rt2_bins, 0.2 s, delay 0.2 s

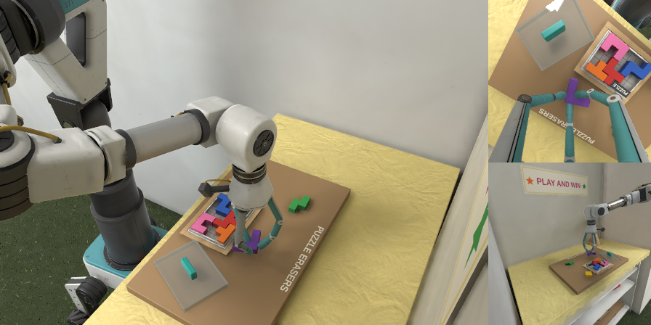R 540 -165 72, 0 0 -100, 4 100 0, 19, tips 0 -14 199, 15 9 199, -14 8 199. Camera 785 -675 800, -33 67 -66, 91 41 -4

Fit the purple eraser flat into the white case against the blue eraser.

0 108 139 127 129 128 59 249 128 128 128 128 128 128 128 128 128
